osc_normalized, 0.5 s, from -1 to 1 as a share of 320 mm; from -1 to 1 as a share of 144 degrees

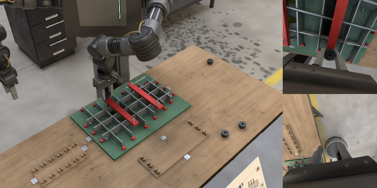R 420 -379 204, 0 0 -100, -70 -72 0, 50. L 312 11 92, 0 0 -100, 67 -75 0, 33. Base. Camera 1426 159 1124, -74 1 -68, 1 100 1

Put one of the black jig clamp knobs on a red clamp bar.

[0.000, 0.000, 0.000, 0.000, 0.000, 0.000, 0.09, -0.001, 0.000, -0.016, 0.001, 0.000, 0.000, 0.20, 0.000, 0.000, 0.000]
